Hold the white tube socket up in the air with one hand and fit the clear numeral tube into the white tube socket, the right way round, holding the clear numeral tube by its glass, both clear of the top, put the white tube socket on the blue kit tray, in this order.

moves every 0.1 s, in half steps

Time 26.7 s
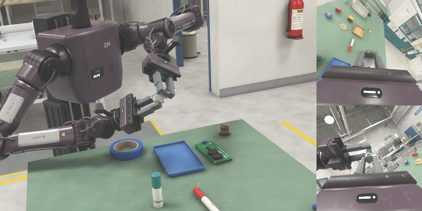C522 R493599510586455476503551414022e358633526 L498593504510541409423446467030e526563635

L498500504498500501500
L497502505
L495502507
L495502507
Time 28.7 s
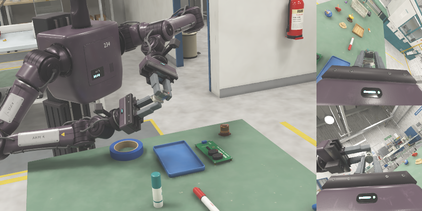C522 R493599510586455476503551414022e357633526 L496595506510540409423445467030e526564636

L492510506
L489512509
L486514511
L483514511
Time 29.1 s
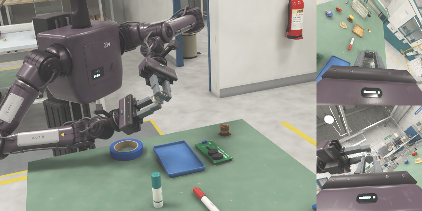C522 R493600511586456476503551414022e357633526 L495596506511539409423445467030e526565636

L483516511
L482518512
L480518513
L477518513
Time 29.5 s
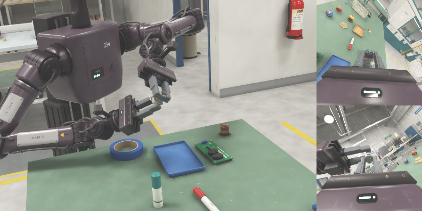C522 R492600511587456477503551414022e357632526 L495596507512538408424445467030e527566636

L479518512e499498498
hold
hold
hold
L489506506
